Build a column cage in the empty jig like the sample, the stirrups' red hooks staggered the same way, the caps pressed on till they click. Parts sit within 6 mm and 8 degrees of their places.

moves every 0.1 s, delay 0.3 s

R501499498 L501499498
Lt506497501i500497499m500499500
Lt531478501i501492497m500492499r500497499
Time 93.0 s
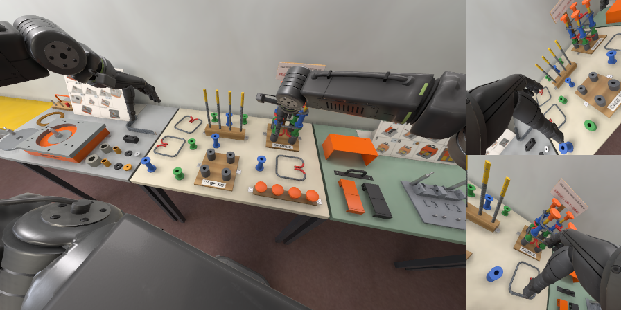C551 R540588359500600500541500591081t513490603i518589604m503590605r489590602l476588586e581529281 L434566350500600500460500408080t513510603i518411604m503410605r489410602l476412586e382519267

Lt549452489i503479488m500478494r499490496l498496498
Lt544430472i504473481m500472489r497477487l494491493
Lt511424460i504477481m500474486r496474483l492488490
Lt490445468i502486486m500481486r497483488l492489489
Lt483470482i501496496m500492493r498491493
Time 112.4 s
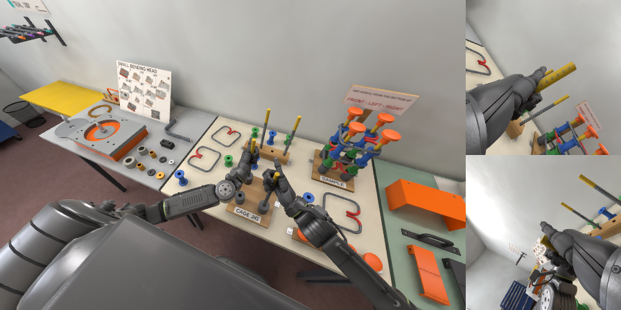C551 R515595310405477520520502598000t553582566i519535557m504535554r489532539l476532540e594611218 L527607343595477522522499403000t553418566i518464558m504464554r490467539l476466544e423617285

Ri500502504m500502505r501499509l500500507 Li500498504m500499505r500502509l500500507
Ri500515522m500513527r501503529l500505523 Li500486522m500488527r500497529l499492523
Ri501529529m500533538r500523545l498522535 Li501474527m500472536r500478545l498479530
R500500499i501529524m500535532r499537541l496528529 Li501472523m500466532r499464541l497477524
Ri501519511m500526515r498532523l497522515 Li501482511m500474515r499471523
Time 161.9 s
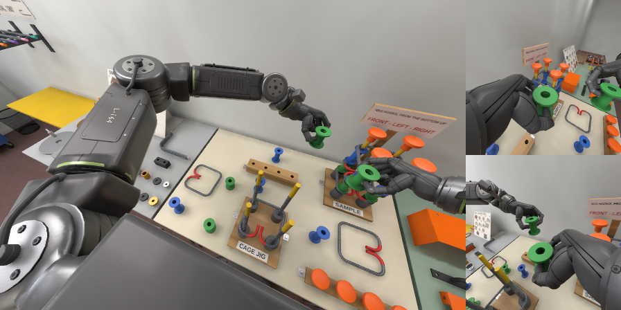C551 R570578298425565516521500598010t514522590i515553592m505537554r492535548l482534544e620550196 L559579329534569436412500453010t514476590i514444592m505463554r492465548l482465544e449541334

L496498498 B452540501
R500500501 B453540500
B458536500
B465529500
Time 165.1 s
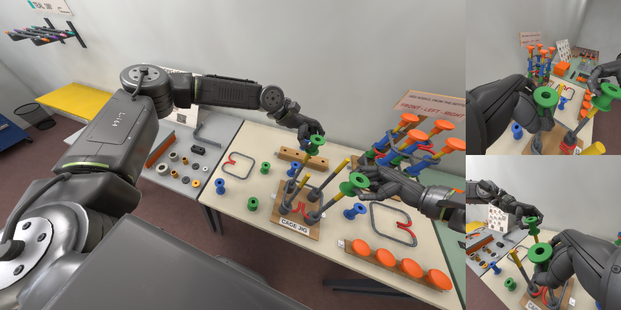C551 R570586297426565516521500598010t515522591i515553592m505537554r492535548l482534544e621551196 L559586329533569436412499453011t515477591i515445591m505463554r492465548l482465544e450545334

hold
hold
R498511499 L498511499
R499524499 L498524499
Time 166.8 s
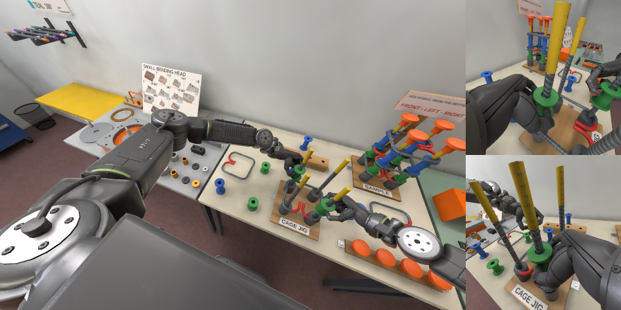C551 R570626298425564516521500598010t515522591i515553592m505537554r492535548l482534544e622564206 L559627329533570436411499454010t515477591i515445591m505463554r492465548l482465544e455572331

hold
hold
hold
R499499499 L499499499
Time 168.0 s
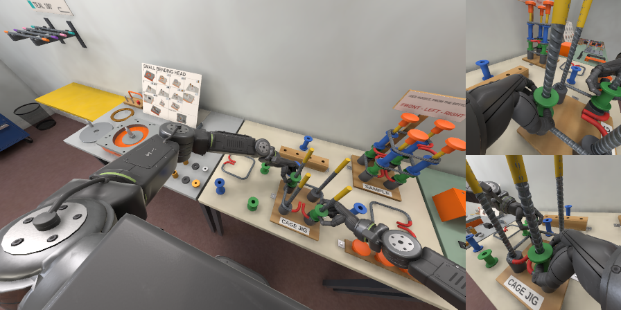C551 R571636297425564516521500598011t515522591i515554592m505537554r492535548l482534544e620573206 L559637329533570436411499454012t515478591i514444592m505463554r492465548l482465544e457580329

Rt499495500m500500505r500499504 Lm500500505r500501504l501502503
Rm500499506r500499503l501499505 Lm500501506r500501503
Rm500500505 Lm500500505l500501502
R504498498r500500502 L495497506m500500504r500500502l500500501
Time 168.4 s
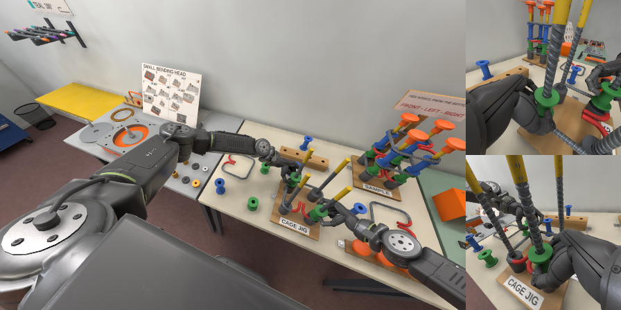C551 R571636297425564516521500598017t514518591i514558592m505537555r492535548l482534544e620573206 L559637329533570436411499454017t515482591i514440592m505463554r492465548l482465544e457580329

R514496496m500500502 L489494518l500500501
R525493494l500500501 L481492527l500500501
R534491493r500500502 L476492529t500499500r500500502l500500501
R534487494500501500500e501489488 L467494519500504499500l500500501
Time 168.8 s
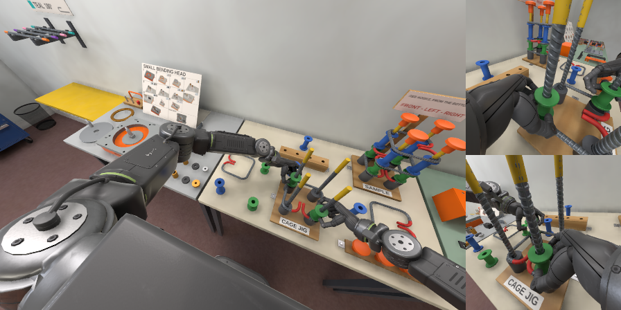C551 R571636297425564516521500598023t513514591i514564591m505537561r492534552l482533549e620573206 L559637330533570436411499454023t514486591i513436592m505464561r492466552l482467547e456580329

R529484496500502500500e502486491 L457497504500508499500r500500502l500500501
R520480500500504500500r500500501 L448501489500512500500l500500501
R512477503500505500500 L443503479500515500500l500500501e460498497
R504472507500505501500 L445506474500517500500
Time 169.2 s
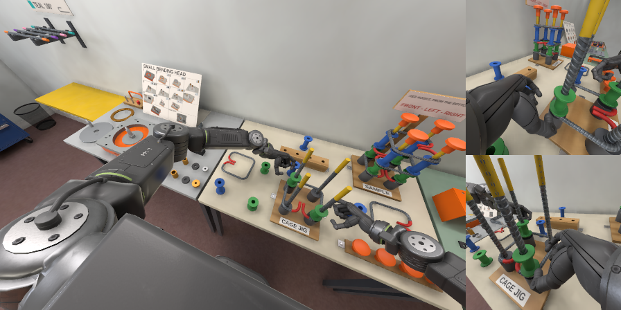C551 R581634295425564516521500598023t513514591i514564591m505536562r492534554l482533550e620571201 L552635338533570436411500454023t514486591i513436592m505463562r492466554l482467548e452580329

R499464512501506501500 L452508472500517500500
R497460516501506501500 L461513472500516500500l501500501
R497459517501506501500 L467518472500515500500
R498463515500505500500 L473522472500514500500
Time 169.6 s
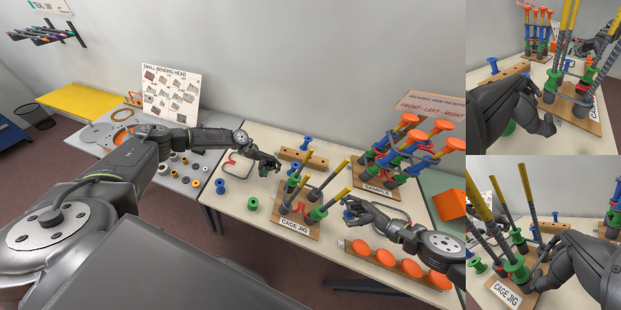C551 R586627296426564520526500597023t513514591i514564591m505536562r492534555l482533550e621566199 L534636334523570432405500468023t514485591i513436592m505463562r492466555l482467549e439580328

R499469513500504500500 L477524475500513500500
R500477509500503500500 L484519481500510500500
R500487505 L490512489
hold
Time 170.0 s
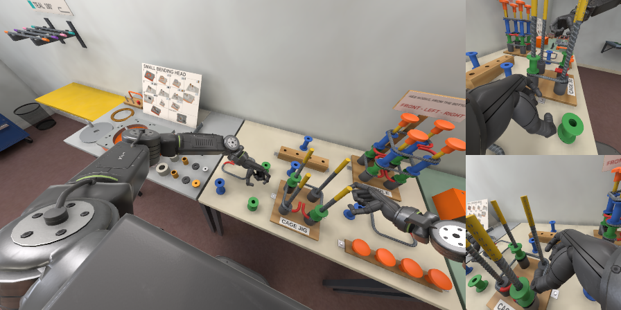C551 R586614302426563525532500595023t513514591i514564591m505536562r492534555l482533550e621561200 L522641325511570430401500485022t514485591i513436592m505463562r492466555l482467550e432582325

hold
hold
hold
hold
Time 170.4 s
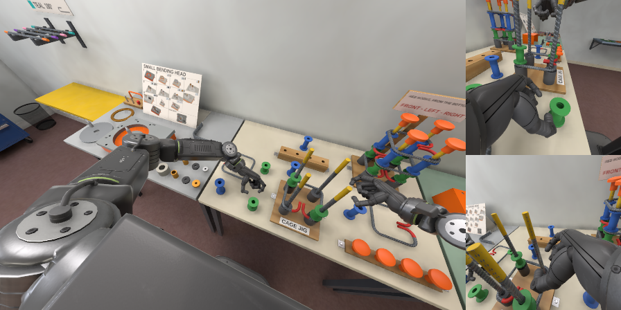C551 R586608304427563527534500594023t513514591i514564591m505536562r492534555l482533550e622559200 L518646320505570429400501493022t514485591i513436592m505463562r492466555l482467550e431585324

L500499499
hold
hold
L500500500
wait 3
L499509495e504502500
L499519491
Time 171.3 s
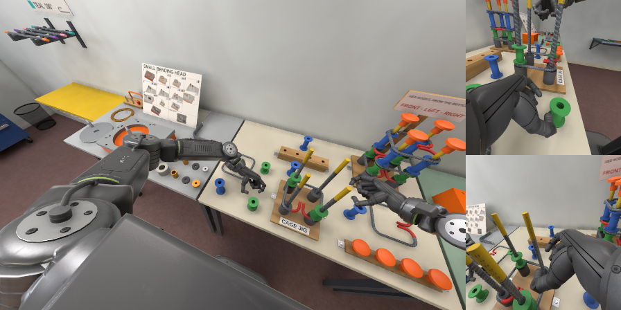C551 R586608304427563527534500594023t513514591i514564591m505536562r492534555l482533550e622560200 L518646320505570429400500493022t514485591i513436592m505463562r492466555l482467550e432585324

L499523486
L500520482
L500514480
L500508480500500500500
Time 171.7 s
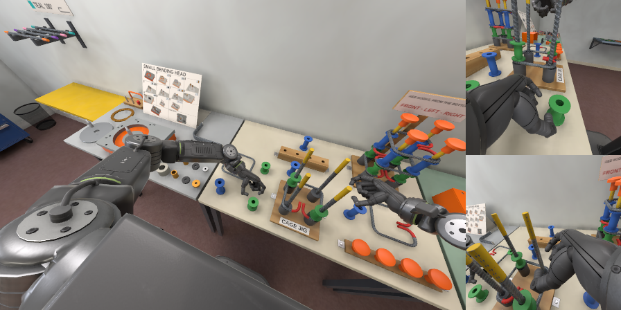C551 R586609304427563527534500594023t513514591i514564591m505536562r492534555l482533550e622560200 L518650319505570429400500493022t514485591i513436592m505463562r492466555l482467550e433586324

L500504486
hold
L499500497
hold
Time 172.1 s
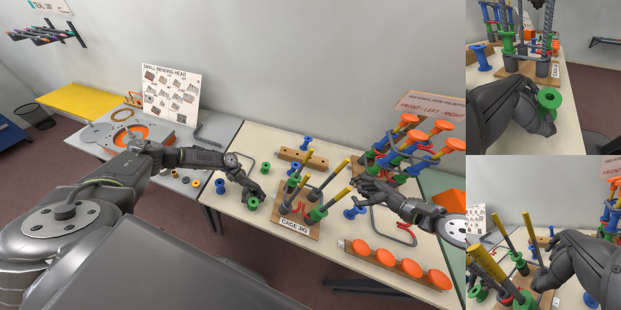C551 R586609304427563527534500594023t513514591i514564591m505536562r492534555l482533550e622560200 L518655312505570429400500494022t514485591i513436592m505463562r492466555l482467550e433589322

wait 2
Lt500495500i500506500
Lt501489500i501511500
Li502512500
Lt501491500i501505500
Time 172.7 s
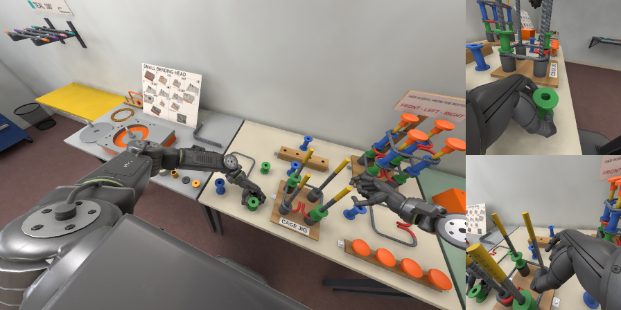C551 R586609305427563527534500594023t513514591i514564591m505536562r492534555l482533550e622560200 L518655311505570429400500494022t514485591i513436592m505463562r492466555l482467550e432589322

Lt500501499i500501499
Lt499503498i500503497m500500499r500500499l500500499
Lt499503498i500505497m500500497r500500497l500500498
Lt500498498i501506498
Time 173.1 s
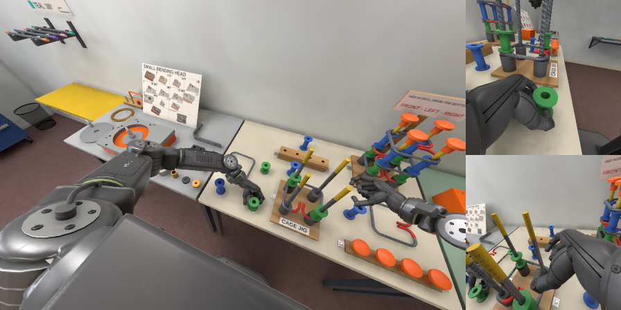C551 R586609305427563527534500594023t513514591i514564591m505536562r492534555l482533550e622560200 L518655311505570429400500493010t514477592i515445593m505463562r492466555l482467550e432589322

Li501504500m500500497l500500498
Lm500500497r500500498l500500498
R496492500 L500495500t501497500i501505499r500500498
R490479502500501500500 L500487500m500500497r500500498l500500498
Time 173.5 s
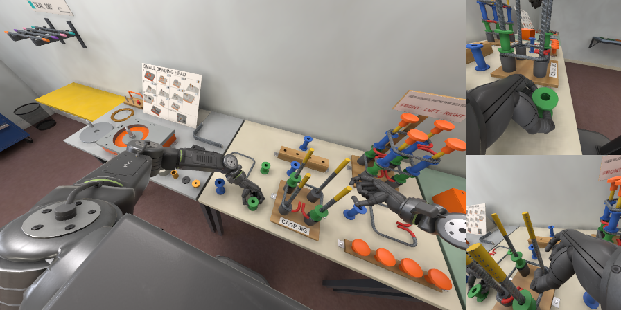C551 R586609305427563527534500594023t513514591i514564591m505536562r492534555l482533550e622560200 L518655311505570429400500494011t514479590i515447591m505463560r492466553l482467548e432589322

R483462505 L499478501r500500498
R476448507500502500500 L497471501500499500500
R469441510500503500500 L493467505500496500500m500499498r500499498l500499498e485479506
R462441513500504500500 L488466510500492500500
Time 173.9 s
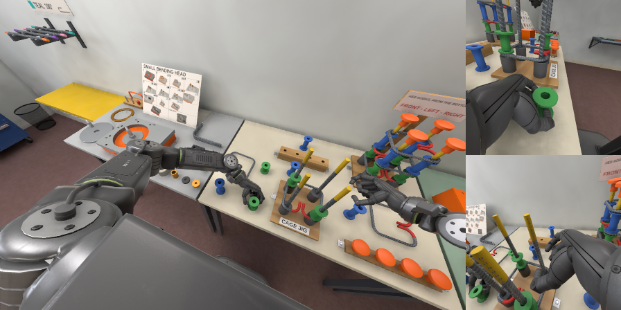C551 R585606305427563527534500594023t513514591i514564591m505536562r492534555l482533550e622559200 L519654311505570429400500493010t515477590i515446592m505463557r492466551l482467546e432589322

R455446518500505501500 L483466516500489500500
R449454522501506501500e504498545 L479467519499487500500
R443466526501507501500e502503558 L476466522499486500500
R439480529501508500500 L475467522500485500500
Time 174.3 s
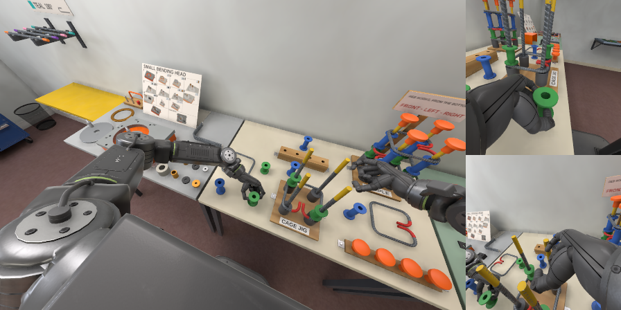C551 R577589308428563529537500593023t513514591i514564591m505536562r492534555l482533550e622556202 L517644313507570429401500490010t515477591i515446592m505463554r492466549l482466544e427582324

R437494531500510500500 L474467522500485500500
R437507531501511501500 L473468522500485500500
R439518531501512501500e472529580 L472468521499485500500
R442527531501513501500e464534575 L472468521500485500500
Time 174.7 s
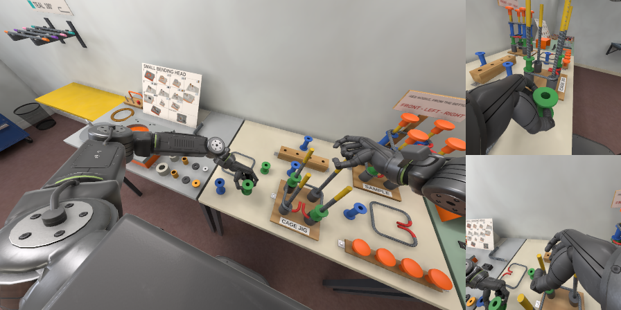C551 R559576317430563533543500590023t513514591i514564591m505536562r492534555l482533550e623556219 L511633320518570431403500474010t515477591i515446592m505462554r492465549l482466544e416575322

R446536530501513501500e457537567 L472469520500485500500
R449543529501514501500e452540558 L471470520500486500500
R454549527500514500500 L471470520500486499500
R458553526500515500500 L471470521500485500500
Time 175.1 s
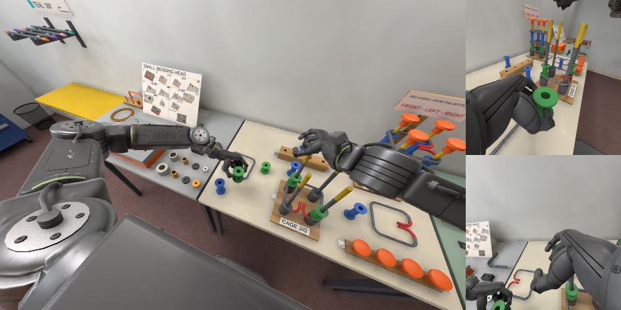C551 R539581328435563542554500584023t513514591i514564591m505536562r492534555l482533550e616565246 L502622328530570435410500457010t515477591i515446592m505462554r492465549l482466544e405567317

R463557525500516500500e445542531 L472470521500485500500
R468561524500518500500e445541523 L472471520500485500500
R475565522500519500500e446539516 L473473519500485500500
R483567520500521500500e442550502 L474474518500484500500
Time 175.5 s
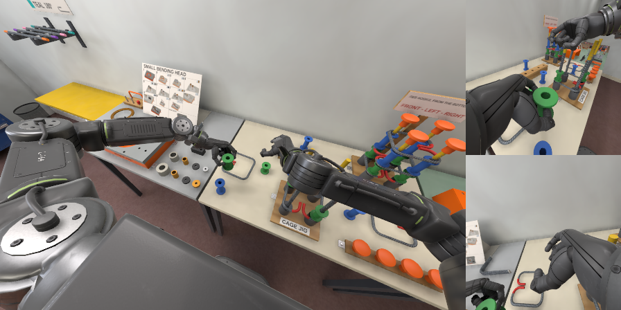C551 R524596338442562552567500574023t513514591i514564591m505536562r492534555l482533550e600578263 L493612335541570442418500443010t515477591i515446592m505462554r492465549l482466544e396561310

R493567517500523500500e440560485 L476476518500484500500
R504565513500524500500e441560475 L479478517500484500500
R516560507500525500500e447551470 L481480515500485500500
R527554502500525499500e456540470 L484482514500485500500
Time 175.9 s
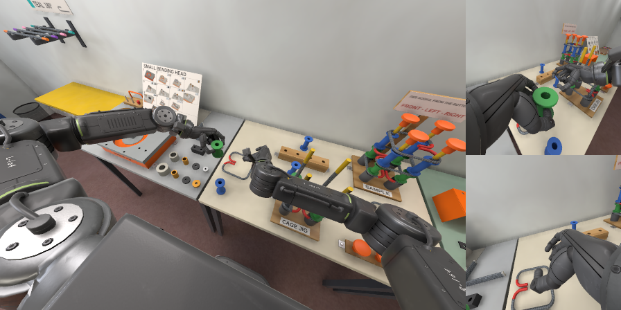C551 R515615347454562564581500559023t513514591i514564591m505536562r492534555l482533550e582592270 L484603343551570450430500429010t515477591i515446592m505462554r492465549l482466544e389556303

R538545497499525499500e465533469 L487485513500486500500
R548536493499524499500e473528469 L491489511500487500500
R550527490499522500500e480522471 L494492508500489500500
R546520490500518499500e486516477 L496494505500491500500
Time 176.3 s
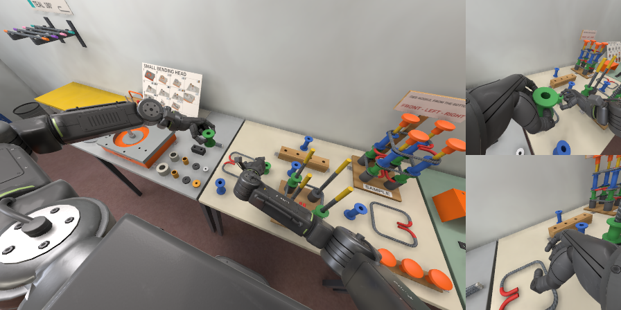C551 R518634352472561575594500534023t513514591i514564591m505536562r492534555l482533550e565610262 L478597349559570460444500417010t515477591i515446592m505462554r492465549l482466544e385553297

R534513491500513499500e491510485 L498495503500494500500
R520508494
hold
hold
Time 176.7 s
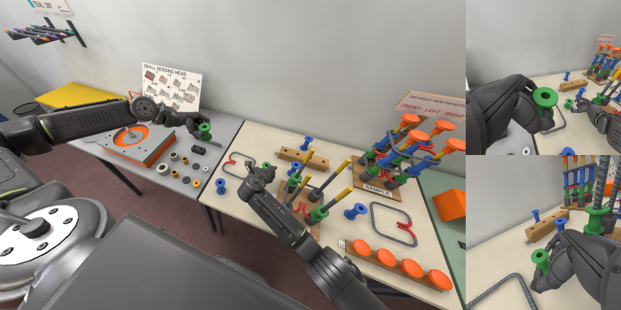C551 R533644350492561579600501510023t513514591i514564591m505536562r492534555l482533550e557617252 L475594353564570468455499411010t515477591i515446592m505462554r492465549l482466544e384552294

hold
hold
hold
hold
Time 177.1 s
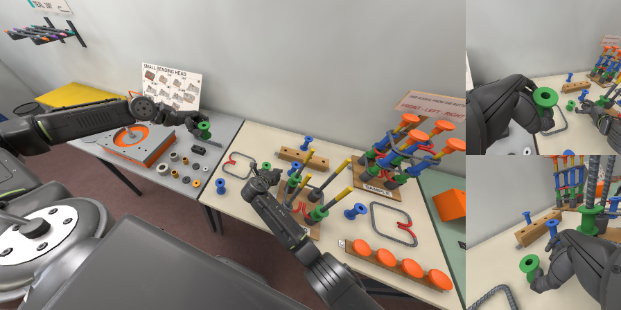C551 R538645349497561579600500504023t513514591i514564591m505536562r492534555l482533550e556619250 L475593354565570470458500409010t515477591i515446592m505462554r492465549l482466544e383552294

R501500499 L501500498
R502500499 L502500497t500498499i501506497r500499499
hold
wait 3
R501510502500500501500
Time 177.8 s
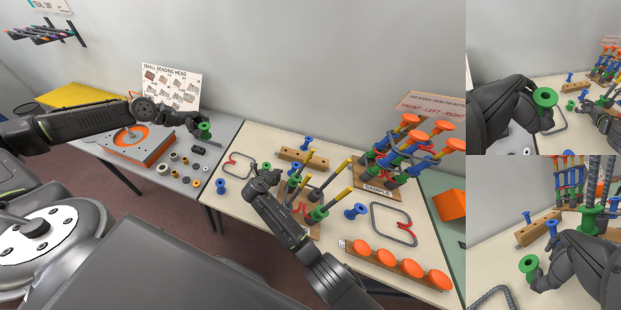C551 R539646349497561579600500504023t513514591i514564591m505536562r492534555l482533550e556619250 L475593353565570470458500409010t515477591i515446592m505462554r492465548l482466544e383552294

R501519506
R500523511499500501500e493493513
R499520514e495489520
R499513517e498485524
R500508517e498485524
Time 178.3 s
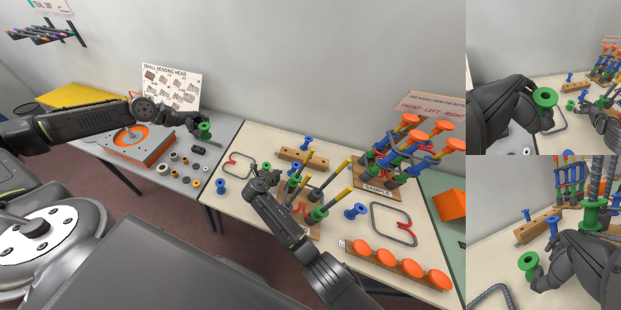C551 R539650351497561579600500504023t513514591i514564591m505536562r492534555l482533550e556619251 L475593353565570470458500409010t515477591i515446592m505462554r492465548l482466544e383552294

R501503512e499488518
Re499494510
hold
hold
